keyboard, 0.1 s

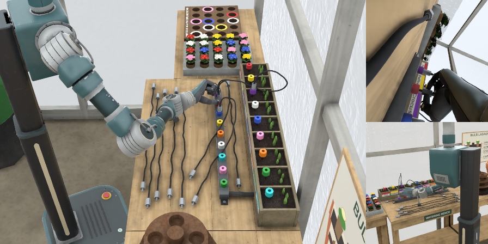R 121 1119 1391, 97 23 -3, 7 -18 98, 2, tips 17 34 106, 19 58 108, 6 45 63, -10 43 56, -22 42 51. Base. Camera 1192, -2 67 74, 100 3 0

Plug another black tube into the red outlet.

> r3 x2
